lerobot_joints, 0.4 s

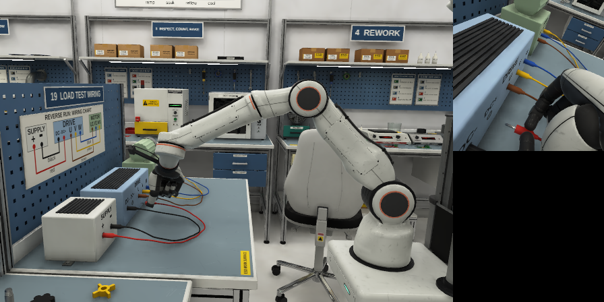R joints 7 35 82 -64 61 99, 772 -211 48, 30 -1 -95, -1 -100 1, 0, tips 26 53 154, 27 78 156, 9 65 87, -15 61 78, -32 61 71. Torso joints 444. Base. Camera 492 923 467, 2 -98 -19, -100 -2 2
{"j1.pos": 6.9, "j2.pos": 35.1, "j3.pos": 81.7, "j4.pos": -63.6, "j5.pos": 61.1, "j6.pos": 99.2, "grip.pos": 0, "thumb_x.pos": 25.8, "thumb_y.pos": 52.6, "thumb_z.pos": 154.1, "index_x.pos": 26.7, "index_y.pos": 77.9, "index_z.pos": 156.3, "middle_x.pos": 9.3, "middle_y.pos": 64.8, "middle_z.pos": 86.8, "ring_x.pos": -14.7, "ring_y.pos": 61.4, "ring_z.pos": 77.6, "little_x.pos": -32.0, "little_y.pos": 60.5, "little_z.pos": 70.6, "t1.pos": 443.9, "forward.pos": 0.0, "left.pos": 0.0, "turn_left.pos": 0.0}

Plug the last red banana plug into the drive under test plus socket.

{"j1.pos": 6.9, "j2.pos": 36.4, "j3.pos": 79.8, "j4.pos": -63.4, "j5.pos": 61.6, "j6.pos": 98.5, "grip.pos": 0, "thumb_x.pos": 27.4, "thumb_y.pos": 61.9, "thumb_z.pos": 148.9, "index_x.pos": 27.4, "index_y.pos": 69.9, "index_z.pos": 152.0, "middle_x.pos": 9.3, "middle_y.pos": 64.2, "middle_z.pos": 88.0, "ring_x.pos": -14.6, "ring_y.pos": 61.5, "ring_z.pos": 78.1, "little_x.pos": -31.0, "little_y.pos": 59.5, "little_z.pos": 71.6, "t1.pos": 443.8, "forward.pos": -0.1, "left.pos": 0.0, "turn_left.pos": 0.0}
